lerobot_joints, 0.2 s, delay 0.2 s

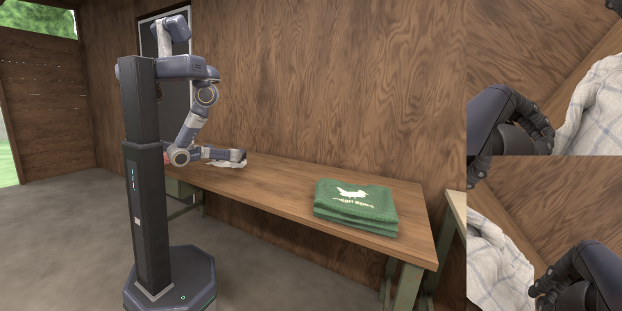R joints 51 -23 -31 99 68 -44 -104, 460 -122 842, 62 14 -77, 63 49 60, 0, tips 11 42 120, 25 50 126, 2 52 126, -13 54 121, -28 55 109. L joints -3 -22 -27 98 -92 -29 77, 426 66 839, 63 11 -77, -77 18 -61, 0, tips 16 -48 121, 21 -57 124, 4 -56 125, -13 -53 122, -27 -55 109. Torso joints 625. Base. Camera -634 -905 1243, 77 58 -26, 61 -79 2
{"right_j1.pos": 51.1, "right_j2.pos": -23.0, "right_j3.pos": -30.5, "right_j4.pos": 98.7, "right_j5.pos": 68.5, "right_j6.pos": -44.3, "right_j7.pos": -103.8, "right_grip.pos": 0, "right_thumb_x.pos": 11.1, "right_thumb_y.pos": 42.4, "right_thumb_z.pos": 120.2, "right_index_x.pos": 24.9, "right_index_y.pos": 50.4, "right_index_z.pos": 125.7, "right_middle_x.pos": 1.8, "right_middle_y.pos": 52.2, "right_middle_z.pos": 125.9, "right_ring_x.pos": -12.8, "right_ring_y.pos": 54.1, "right_ring_z.pos": 121.5, "right_little_x.pos": -27.5, "right_little_y.pos": 55.3, "right_little_z.pos": 109.4, "left_j1.pos": -3.3, "left_j2.pos": -22.4, "left_j3.pos": -26.9, "left_j4.pos": 98.1, "left_j5.pos": -91.7, "left_j6.pos": -28.6, "left_j7.pos": 76.6, "left_grip.pos": 0, "left_thumb_x.pos": 15.5, "left_thumb_y.pos": -47.5, "left_thumb_z.pos": 121.1, "left_index_x.pos": 20.6, "left_index_y.pos": -56.8, "left_index_z.pos": 124.4, "left_middle_x.pos": 3.8, "left_middle_y.pos": -56.2, "left_middle_z.pos": 124.5, "left_ring_x.pos": -12.5, "left_ring_y.pos": -53.0, "left_ring_z.pos": 121.6, "left_little_x.pos": -27.3, "left_little_y.pos": -54.9, "left_little_z.pos": 109.3, "t1.pos": 625.2, "forward.pos": 0.0, "left.pos": 0.0, "turn_left.pos": 0.0}

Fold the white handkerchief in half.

{"right_j1.pos": 52.5, "right_j2.pos": -16.4, "right_j3.pos": -40.8, "right_j4.pos": 103.3, "right_j5.pos": 44.8, "right_j6.pos": -44.5, "right_j7.pos": -74.2, "right_grip.pos": 21, "right_thumb_x.pos": 12.1, "right_thumb_y.pos": 27.1, "right_thumb_z.pos": 122.8, "right_index_x.pos": 23.3, "right_index_y.pos": 66.0, "right_index_z.pos": 126.5, "right_middle_x.pos": 2.7, "right_middle_y.pos": 64.1, "right_middle_z.pos": 125.8, "right_ring_x.pos": -12.8, "right_ring_y.pos": 65.1, "right_ring_z.pos": 121.5, "right_little_x.pos": -27.6, "right_little_y.pos": 66.1, "right_little_z.pos": 109.4, "left_j1.pos": 1.7, "left_j2.pos": -17.1, "left_j3.pos": -28.9, "left_j4.pos": 103.3, "left_j5.pos": -57.4, "left_j6.pos": -31.1, "left_j7.pos": 44.2, "left_grip.pos": 0, "left_thumb_x.pos": 16.7, "left_thumb_y.pos": -52.4, "left_thumb_z.pos": 119.1, "left_index_x.pos": 20.9, "left_index_y.pos": -52.5, "left_index_z.pos": 123.2, "left_middle_x.pos": 4.1, "left_middle_y.pos": -55.0, "left_middle_z.pos": 124.1, "left_ring_x.pos": -12.5, "left_ring_y.pos": -53.6, "left_ring_z.pos": 121.6, "left_little_x.pos": -27.1, "left_little_y.pos": -55.6, "left_little_z.pos": 109.3, "t1.pos": 624.8, "forward.pos": -0.1, "left.pos": 0.0, "turn_left.pos": 0.0}
